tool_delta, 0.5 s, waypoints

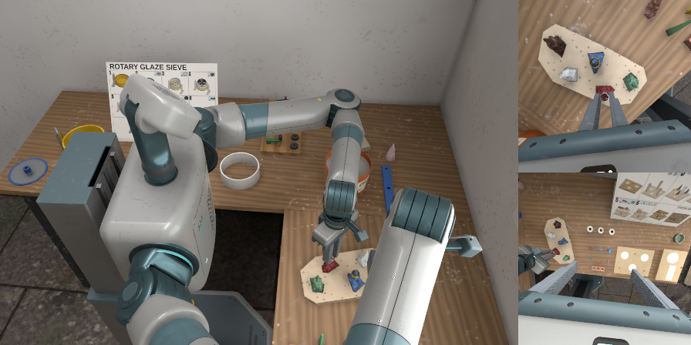R 190 698 327, 0 100 0, -14 0 -99, 128. L 166 1025 644, 0 100 1, -73 1 -69, 20. Base. Camera 1096, -3 72 69, 100 3 0

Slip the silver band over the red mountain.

R500500500 L500500510500500500480 B500500500
